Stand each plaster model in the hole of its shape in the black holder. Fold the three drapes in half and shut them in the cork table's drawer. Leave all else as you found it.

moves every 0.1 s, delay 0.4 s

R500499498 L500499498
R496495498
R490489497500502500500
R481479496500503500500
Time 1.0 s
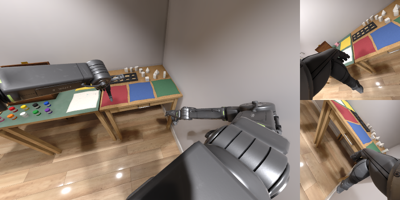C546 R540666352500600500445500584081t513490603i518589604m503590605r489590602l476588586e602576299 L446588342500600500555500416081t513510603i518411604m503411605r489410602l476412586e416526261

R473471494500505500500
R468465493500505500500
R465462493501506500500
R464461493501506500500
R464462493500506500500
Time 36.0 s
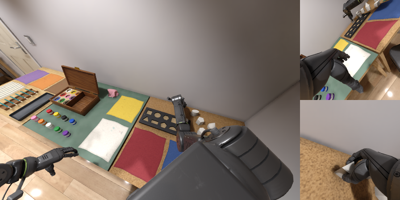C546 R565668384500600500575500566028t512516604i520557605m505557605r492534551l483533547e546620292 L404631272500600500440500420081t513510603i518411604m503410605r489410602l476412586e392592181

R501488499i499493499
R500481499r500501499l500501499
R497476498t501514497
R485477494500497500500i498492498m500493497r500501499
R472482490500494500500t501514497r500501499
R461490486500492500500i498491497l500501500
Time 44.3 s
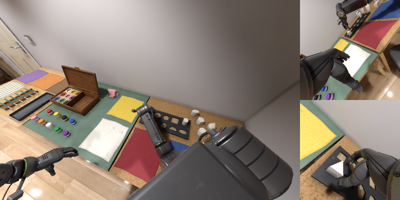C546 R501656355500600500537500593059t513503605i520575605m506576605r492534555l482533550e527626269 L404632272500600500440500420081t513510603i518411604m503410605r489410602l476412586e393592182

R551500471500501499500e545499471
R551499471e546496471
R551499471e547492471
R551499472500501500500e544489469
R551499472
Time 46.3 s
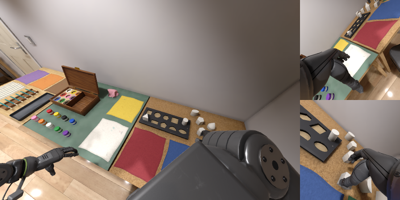C546 R584656309499600500541500591059t513503605i520575605m506576605r492534555l482533550e592593216 L404631273500600500440500420081t513510603i518411604m503410605r489410602l476412586e392592182

hold
hold
hold
hold
hold
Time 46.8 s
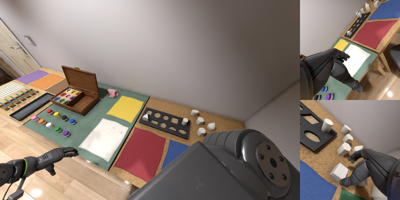C546 R593659303500600500542500591059t513503605i520575605m506576605r492534555l482533550e592588212 L404632273500600500440500420081t513510603i518411604m503410605r489410602l476412586e392592182

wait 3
R500501500
hold
hold
R500500500
hold
hold
R500503500
R500507500
R500513500500499500500
R500517501
R500520501
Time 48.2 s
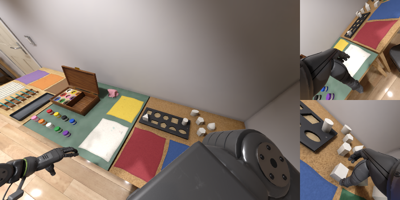C546 R593660303500600500543500591059t513503605i520575605m506576605r492534555l482533550e592589212 L404632273500600500440500420081t513510603i518411604m503410605r489410602l476412586e392592182

R500520501
R499517500
R499513500
R500508500
hold
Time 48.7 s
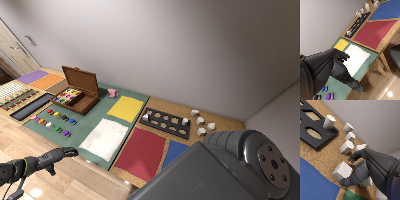C546 R593665304500600500542500591059t513503605i520575605m506576605r492534555l482533550e590592214 L404632273500600500440500420081t513510603i518411604m503410605r489410602l476412586e392592182

hold
hold
Rt500502500i500497500m500497500
Rt500504500i500495500m500495500
Rm500495500
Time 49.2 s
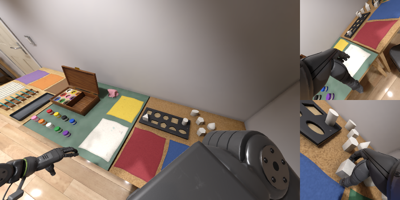C546 R592670304500600500542500591059t513503605i520575605m506576605r492534555l482533550e588595215 L404632273500600500440500420081t513510603i518411604m503410605r489410602l476412586e392592182

Rt500504500i500495500m500495500
Rt500504500i500495500m500495500
Rt500504500i500495500m500495500
Rt499504500i500495500m500495500
Rt499504500i500495500m500495500
Rt500504500i500495500m500495500
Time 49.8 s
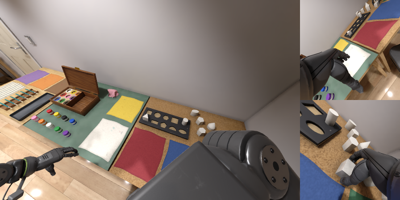C546 R592670304500600500542500591049t513508605i520569605m506569605r492534555l482533550e588595215 L404632273500600500440500420081t513510603i518411604m503410605r489410602l476412586e392592182

Rt500504500i500495500m500495500
Rt500503500i500499500m500499500
Rt501509499i500497499m500497499r500500499l500500499
Rt501515498i499494499m499494498r500500497l501500498
Rt501516497i499493499
Rt501517496i499491498m500491497l501500498
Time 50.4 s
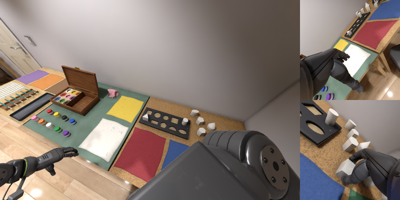C546 R593670304500600500542500591037t512512605i520562606m506562606r492534555l482533550e588595215 L404632273500600500440500420081t513510603i518411604m503410605r489410602l476412586e392592182

Rt501517497r500500498l500500498
Rt501516497r500500498l500500498
Rr500500498l500500498
hold
Rm499492498r500500498l500501498
hold
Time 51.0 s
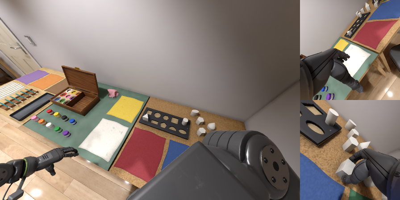C546 R592670304500600500542500591035t513514604i520561605m506561605r492534552l483533547e588595215 L404632273500600500440500420081t513510603i518411604m503410605r489410602l476412586e392592182

R500497500
R500492500r500501498l500501499
R500485500
R500478500
R500473500
R500470500r499501499l500501499
R496471503500497500500
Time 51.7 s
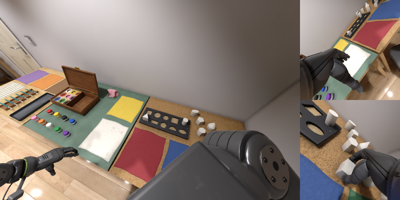C546 R592670304500600500542500591035t513514604i520561605m505561605r492534549l482534544e588595214 L404632273500600500440500420081t513510603i518411604m503410605r489410602l476412586e392592182

R490474508500494500500e516485504
R480481515500489500500e513496511
R470489523500485500500e507511517
R463496529500481500500e499524521
R460499531500480500500e495530525
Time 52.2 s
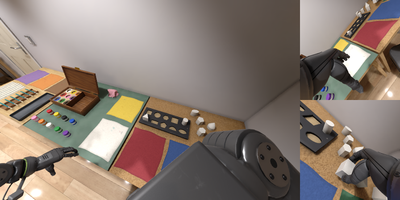C546 R592657305500600500540500592035t513514604i520561605m505561605r491536547l482535543e592589213 L404632273500600500440500420081t513510603i518411604m503410605r489410602l476412586e392592182

R459500532500479501500e497528529
R459499532501479501500e504522535
R459499532500479500500e511515541
R459499532500479500500e514511546
R459499532500479500500e513509549
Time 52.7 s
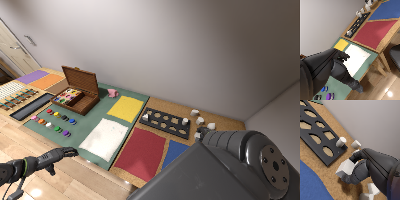C546 R578654315501600500517500598035t513514604i520561605m505561605r491536547l482535543e594594220 L404632273500600500440500420081t513510603i518411604m503410605r489410602l476412586e392592182

R459499531500479501500e511507551
R459498531501479501500e509505553
R459498531501479501500
R458499531500479501500
R458499531500479501500
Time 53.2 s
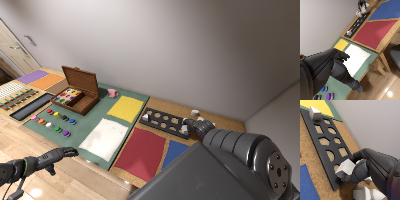C546 R562654327501600500489500599035t513514604i520561605m505561605r491536547l482535543e597601237 L404632273500600500440500420081t513510603i518411604m503410605r489410602l476412586e392592182

R459499531500479501500
R459498531500480501500
R459498531500480500500
R459498531500479501500
R460499531501479501500
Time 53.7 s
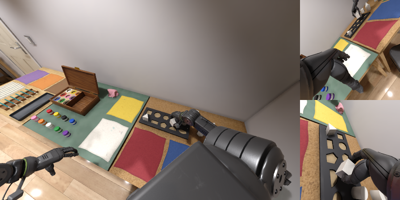C546 R544654341500600500459500591035t513514604i520561605m505561605r491536547l482535543e599603261 L404631272500600500440500420081t513510603i518411604m503410605r489410602l476412586e392592182

R460498531501479501500
R459498531501480501500
R459498532500480501500
R458498532500479501500
R458498531500479501500t500517497
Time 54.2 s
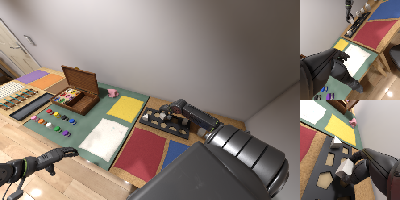C546 R526654354501600500433501574035t513514604i520561605m505561605r491536547l482535543e594602285 L404631272500600500440500420081t513510603i518411604m503410605r489410602l476412586e392592182

R461500528501481501500
R468505522501485501500
R478510514501490501500
R489515506
R496517501500498500500
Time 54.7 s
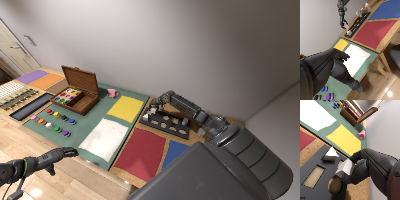C546 R507654369501600500412501548035t512514604i520561605m505561605r491536547l482535543e578603302 L404631272500600500440500420081t513510603i518411604m503410605r489410602l476412586e392592181

R499518500
R500517500
R500514499
R501509499
hold
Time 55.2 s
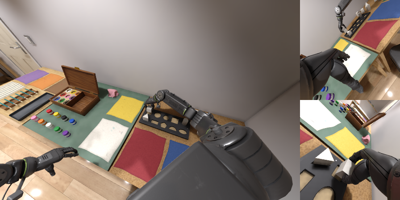C546 R500659375500600500407500537035t512514604i520561605m505561605r491536547l482535543e566604309 L404631272500600500440500420081t513510603i518411604m503410605r489410602l476412586e393592181

R500501499
hold
hold
hold
hold
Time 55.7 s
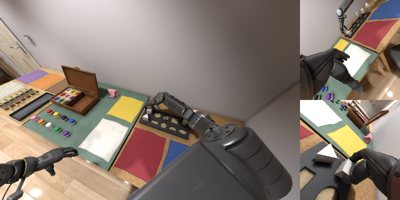C546 R500664375500600500407500537035t512514604i520561605m505561605r491536547l482535543e563605308 L404631272500600500440500420081t513510603i518411604m503410605r489410602l476412586e393592181

hold
hold
hold
R501498498t502517497m500491497
hold
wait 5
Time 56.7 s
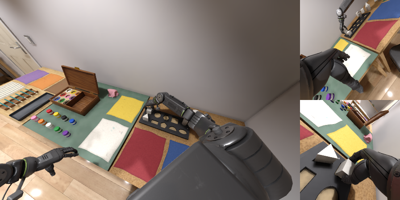C546 R500664374500600500407500537035t512514604i520561605m506561605r491536547l482535543e563605308 L404631272500600500440500420081t513510603i518411604m503410605r489410602l476412586e392592181

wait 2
R500500501
R499501502
hold
R500501500
R501502499
R501504499
R500505499
R500505499
R500505499
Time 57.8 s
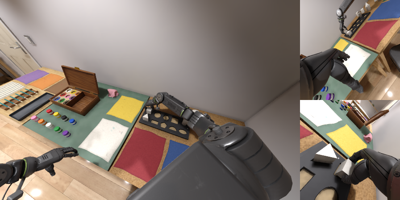C546 R500665375500600500407500537035t512514604i520561605m506561605r491536547l482535543e563605308 L404631272500600500440500420081t513510603i518411604m503410605r489410602l476412586e393592181

R501505499
hold
hold
hold
hold
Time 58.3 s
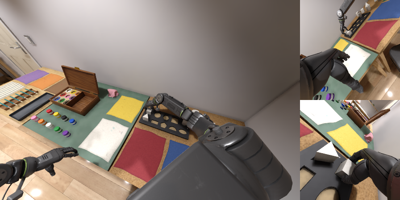C546 R500667375500600500407500537035t512514604i520561605m506561605r491536547l482535543e561606308 L404631272500600500440500420081t513510603i518411604m503410605r489410602l476412586e393592181

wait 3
R500500500t501509499i500496499m500496499
Rt501500500i500499500m500499500
Rt500499500i500501500m500501500
R501499499t500499500i500502500m500502500
Rt500499500i500503500m500503500
Rt500498500i500503500m500503500
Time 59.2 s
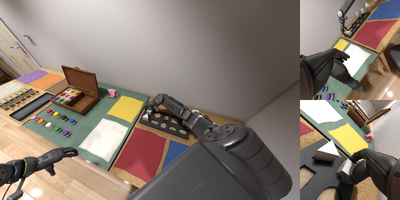C546 R500668375500600500407500537036t512513605i520561605m506561605r491536547l482535543e561606308 L404631272500600500440500420081t513510603i518411604m503410605r489410602l476412586e392592181

Rt500493500i500508500m500509500r500499503l500499503
Rt500496500
Rr500499506l501498505
Ri500502500r500500503l500500503
Rr500500502l501498503
Rr500500502l501499502
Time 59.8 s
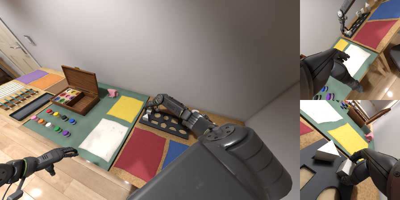C546 R500668375500600500407500537046t512509605i520567605m506567606r491535547l482535543e561606308 L404631272500600500440500420081t513510603i518411604m503410605r489410602l476412586e392592181

Rl501499502
Rr500500502
Rl500500501
hold
R500498499t500497500i500503500m500503500r500499501
R500494499t500492500i500509500m500508500
R500488499t500489500i500511500m500511500
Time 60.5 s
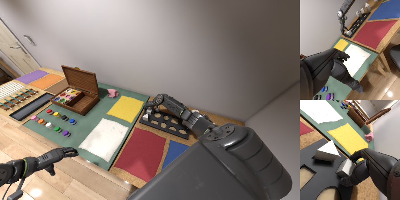C546 R500668375500600500407500537053t512506605i520572605m506572605r491534555l482533550e561606308 L404631272500600500440500420081t513510603i518411604m503410605r489410602l476412586e393592181

R501480499
R501473499
R502469499
R505470497500501500500
R517475490500506500500
R531482481500511500500
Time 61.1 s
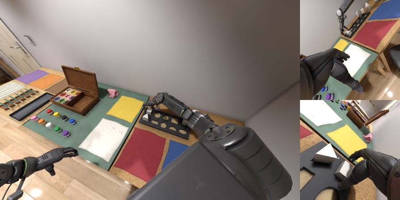C546 R500664375500600500407500537075t512495605i520583605m506583606r491533556l482533550e562606308 L404631272500600500440500420081t513510603i518411604m503410605r489410602l476412586e393592181

R542489473500515501500
R549495469500517501500
R551498467500518500500e551489464
R552500467499518500500
R551500467499519500500
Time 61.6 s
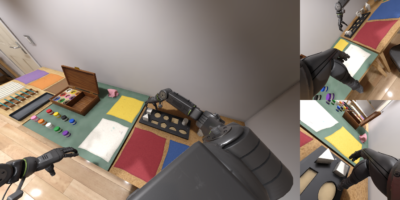C546 R506653371501600501410500545076t512495605i520583605m506584605r491533556l482533550e573603307 L404631272500600500440500420081t513510603i518411604m503410605r489410602l476412586e393592181

R552500467499519500500
R552500467500519500500e534487453
R553500467500519500500e528491448
R553500467500519500500e521495444
R554500467499519499500e516496442
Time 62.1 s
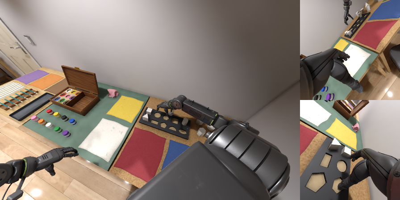C546 R527652358500600501426499567076t512495605i520583605m506584605r491533556l482533550e594597292 L404631272500600500440500420081t513510603i518411604m503410605r489410602l476412586e392592182

R554500467499519499500e511496441
R554501467499519499500e507495441
R554501467500519499500e503493441
R554501467500519499500e495497439
R554500467500519499500e483507436
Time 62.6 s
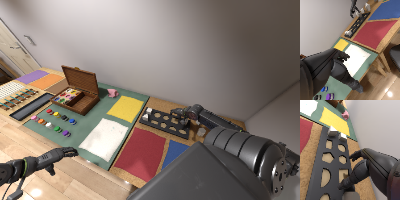C546 R549652345499600501447499585076t512495605i520583605m506584605r491533556l482533550e606593269 L404631272500600500440500420081t513510603i518411604m503410605r489410602l476412586e392592182

R554500467500519499500e471516436
R554500466500520499500e463521440
R554501466499520499500e457522447
R553502466499519499500e461517456
R553502466499519500500e471506464
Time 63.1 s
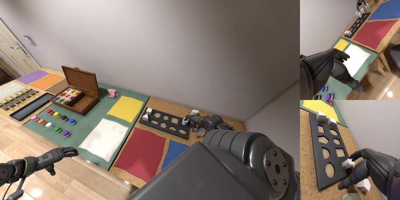C546 R571652331499600501472499596076t512495605i520583605m506584605r491533556l482533550e606592244 L404632273500600500440500420081t513510603i518411604m503410605r489410602l476412586e392592182

R553502466500519500500
R554501466500519499500
R553501466500519499500
R553500466499519499500
R552500467499520500500
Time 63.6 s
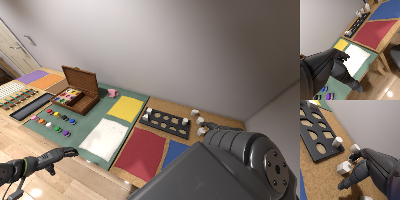C546 R592652319499600501497499600076t512495605i520583605m506584605r491533556l482533550e592599223 L404631273500600500440500420081t513510603i518411604m503410605r489410602l476412586e392592182

R552500468499519500500
R552500468500519500500
R553500468500519499500e489505495
R552500467500519499500e489509498
R550500468500519499500e492508500
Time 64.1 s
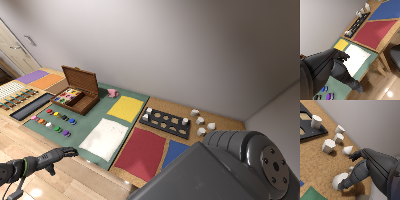C546 R614652305500600500525500597076t512495605i520583605m506584605r491533556l482533550e588594213 L404631273500600500440500420081t513510603i518411604m503410605r489410602l476412586e392592182

R543500473500516499500e495508503
R534500479500512499500e495510505
R520501487499507500500e495510505
Re497506503
hold
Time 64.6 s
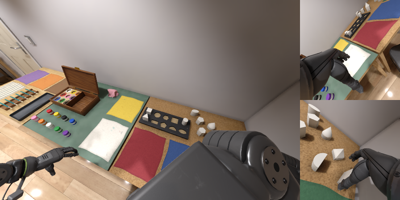C546 R638652290499600501553500585076t512495605i520583605m506584605r491533556l482533550e585594211 L404631273500600500440500420081t513510603i518411604m503410605r489410602l476412586e392592182

R500500500
hold
hold
hold
hold
hold
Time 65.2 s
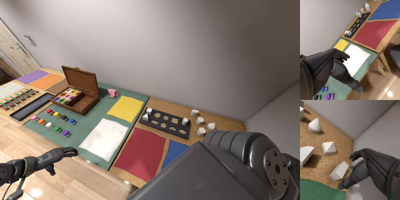C546 R645652286499600500560500580076t512495605i520583605m506584605r491533556l482533550e583597212 L404631273500600500440500420081t513510603i518411604m503410605r489410602l476412586e392592182

hold
hold
R500501501
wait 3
R501503502500502500500
R502507504500504499500
R503513506500506499500
R504518507500507499500
R503521505500506500500
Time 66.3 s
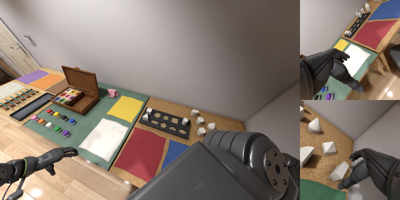C546 R645652286499600500560500580076t512495605i520583605m506584605r491533556l482533550e583597212 L404631273500600500440500420081t513510603i518411604m503410605r489410602l476412586e392592182

R502522503
R501519501
R500515500
R500509500
hold
